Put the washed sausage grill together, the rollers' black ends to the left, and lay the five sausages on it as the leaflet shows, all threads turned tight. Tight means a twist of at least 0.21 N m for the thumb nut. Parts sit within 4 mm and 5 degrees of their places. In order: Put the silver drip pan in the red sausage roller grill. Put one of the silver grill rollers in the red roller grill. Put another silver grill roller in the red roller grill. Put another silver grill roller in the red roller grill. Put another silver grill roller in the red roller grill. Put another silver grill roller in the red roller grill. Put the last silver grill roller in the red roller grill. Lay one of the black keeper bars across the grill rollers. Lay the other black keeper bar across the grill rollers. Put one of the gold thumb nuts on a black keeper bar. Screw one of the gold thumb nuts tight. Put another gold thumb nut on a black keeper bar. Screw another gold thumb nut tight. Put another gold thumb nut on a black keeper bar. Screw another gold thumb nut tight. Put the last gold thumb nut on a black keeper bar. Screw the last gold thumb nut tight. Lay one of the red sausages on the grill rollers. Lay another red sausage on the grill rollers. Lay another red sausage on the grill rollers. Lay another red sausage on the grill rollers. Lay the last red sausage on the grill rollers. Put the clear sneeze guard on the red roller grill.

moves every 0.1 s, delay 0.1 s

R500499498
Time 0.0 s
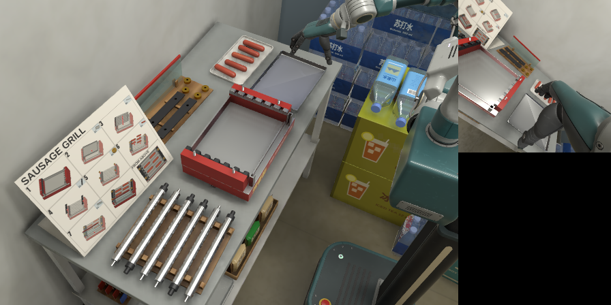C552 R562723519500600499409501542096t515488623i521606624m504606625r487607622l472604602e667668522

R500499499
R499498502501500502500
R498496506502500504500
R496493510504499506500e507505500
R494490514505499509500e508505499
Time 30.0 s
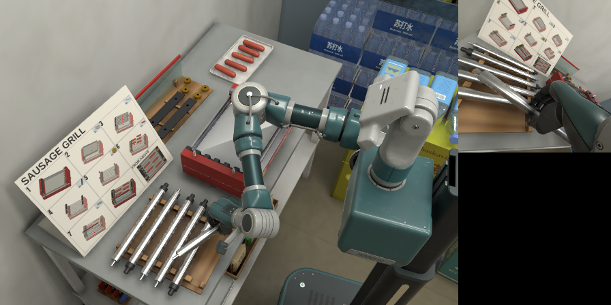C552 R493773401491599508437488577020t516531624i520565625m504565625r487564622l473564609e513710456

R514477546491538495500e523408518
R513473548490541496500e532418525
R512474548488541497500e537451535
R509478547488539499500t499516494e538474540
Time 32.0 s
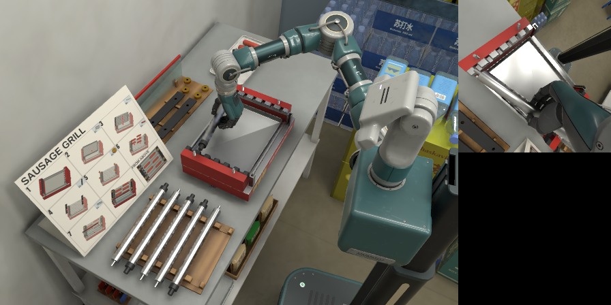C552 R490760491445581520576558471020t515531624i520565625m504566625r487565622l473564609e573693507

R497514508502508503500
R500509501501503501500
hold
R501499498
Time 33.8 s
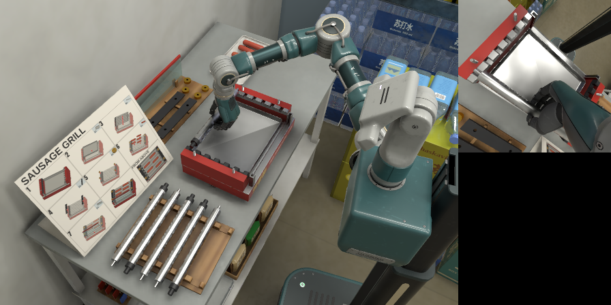C552 R489766496446579529571561465020t515531624i520565625m504566625r487565622l473564609e572695508

R500508501502499499500
R501508500
R501507498
R501506498
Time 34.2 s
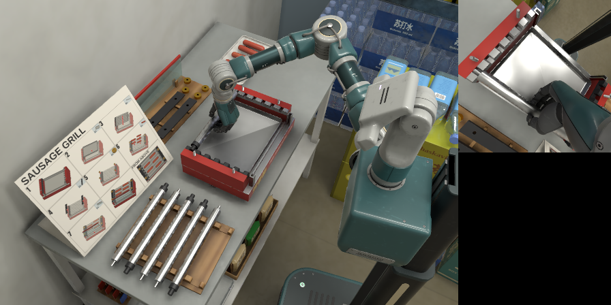C552 R489770496447579530572561466020t515531624i520565625m504566625r487565622l473564609e570697507

R500504498t499512497i500493498m500497499
R500501499t499504499i500498499m500499500r500499500
Rt500499500i500501500m500501500r500501500l500501500
R501499499t500499500i500502500m500502500r500502500l500502500
Rt500498500i500502500m500502500r500502500l500503500
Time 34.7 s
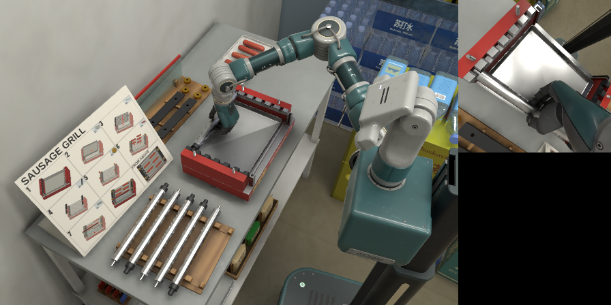C552 R488771496447579530572561466022t515530624i520566625m504566625r487565622l473564609e570697507

Rt500498500i500502500m500503500r500503500l500503500
Rt500496500i500503500m500503500r500504500l500504500
Rt500496500r500504500l500505500
Rl500506500
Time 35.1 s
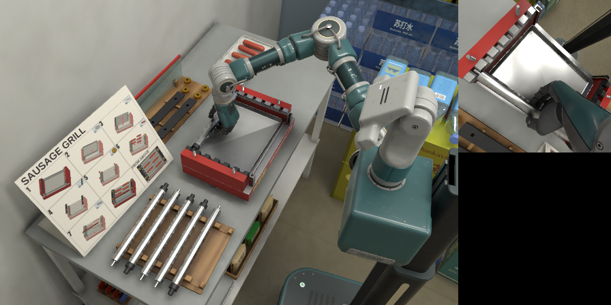C552 R489771496447579530572561466027t515527624i520569625m504569625r487569622l473568610e570697507

Rt500498500l500504500
hold
hold
R503496497t500499500
R505491496i500501500m500501500
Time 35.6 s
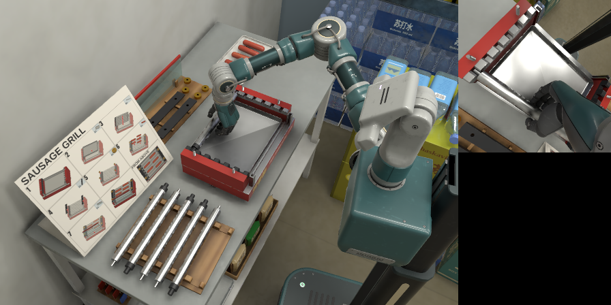C552 R489771496447579530572561466032t515524624i521571625m504570625r487571622l473574610e570697507

R507482493t500499500e506492500
R508475488
R505471478499500499500
R500472467498500497500
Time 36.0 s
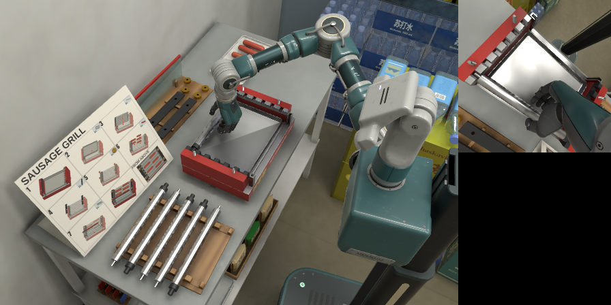C552 R491764493446579530572561466033t514523624i521571625m504571625r487571622l473574610e572693507

R494481453498500496500
R492490442498500496500
R492497436497499496500e464489483
R492499436497499496500e462489480
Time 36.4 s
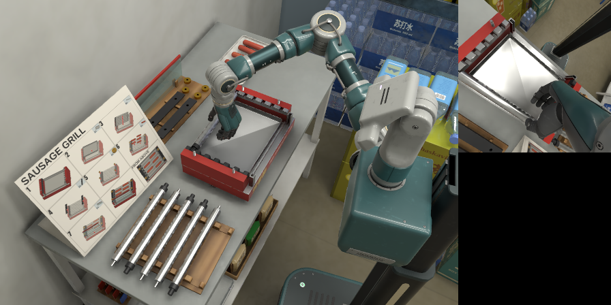C552 R490758477450582528574557465033t514523624i521571625m504571625r487571622l473574610e564690504

R492501438497499496500e462492478
R492504439497500497500e461498476
R492508441497500497500e462499474
R492512442497499496500
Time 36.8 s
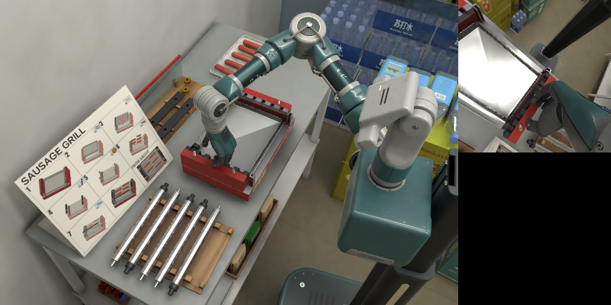C552 R486759449455586524578551463033t514523624i521571625m504571625r487571622l473574610e545686492

R492516443497499496500
R493519443497500496500
R493519443497500497500
R493519443497499497500
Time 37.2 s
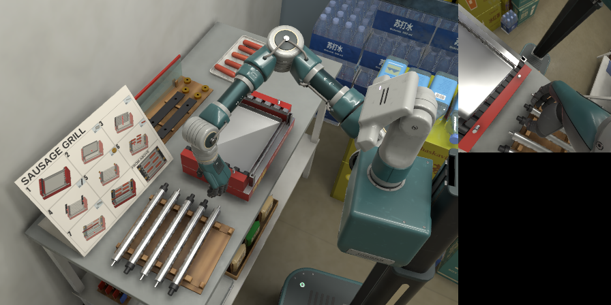C552 R483766426460589521581545462033t514523624i521571625m504571625r487571622l473574610e530689479

R492520443497499497500
R492520443497499497500
R493520446497500497500
R494518450497500497500
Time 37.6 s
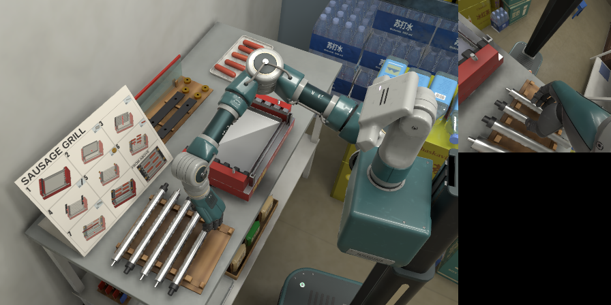C552 R481773406464592518583540461033t514523624i521571625m504571625r487571622l473574610e520694467

R496513462498500498500e485512469
R497508474499499499500e491506478
R499504488
hold
